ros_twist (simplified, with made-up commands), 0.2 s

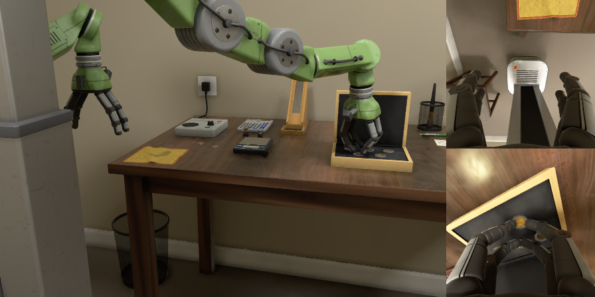R 598 -576 793, 17 -8 -98, 42 91 0, 13, tips 18 -14 146, 18 15 146, -18 7 144, -18 -7 144. L 308 77 884, 0 0 -100, 0 -100 0, 126, tips 18 74 147, 18 -74 147, -18 -74 147, -18 74 147. Camera -571 -522 1113, 92 28 -28, 28 -96 -2

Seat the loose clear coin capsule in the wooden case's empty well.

right_twist: {linear: {x: 0.000, y: 0.000, z: 0.000}, angular: {x: 0.00, y: 0.00, z: 0.00}}
right_gripper: {position: 0.009}
right_thumb: {thumb_x: 0.000, thumb_y: -0.039, thumb_z: 0.006}
right_index: {index_x: 0.000, index_y: 0.041, index_z: 0.010}
right_middle: {middle_x: 0.000, middle_y: 0.039, middle_z: 0.007}
right_ring: {ring_x: 0.000, ring_y: -0.037, ring_z: 0.007}
left_twist: {linear: {x: 0.000, y: 0.000, z: 0.000}, angular: {x: 0.00, y: 0.00, z: 0.00}}
left_gripper: {position: 0.126}
left_thumb: {thumb_x: 0.000, thumb_y: 0.000, thumb_z: 0.000}
left_index: {index_x: 0.000, index_y: 0.000, index_z: 0.000}
left_middle: {middle_x: 0.000, middle_y: 0.000, middle_z: 0.000}
left_ring: {ring_x: 0.000, ring_y: 0.000, ring_z: 0.000}
